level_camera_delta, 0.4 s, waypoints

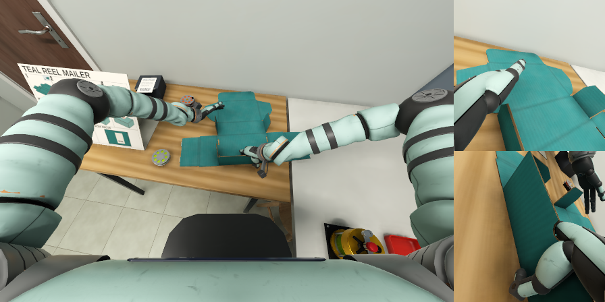R 93 578 281, 4 100 -5, -69 6 72, 25, tips 14 13 90, 13 65 91, 5 37 62. L -14 514 464, 88 44 -20, -11 -24 -97, 24, tips 47 -87 62, 23 -119 83, 4 -129 85. Base. Head 0 53. Camera 579, 0 87 50, 100 0 0

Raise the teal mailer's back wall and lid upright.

R501512500498500498507t500500500i498515504m500500500 L504510498500500500499t500500501i500498497m500500500 B500500500
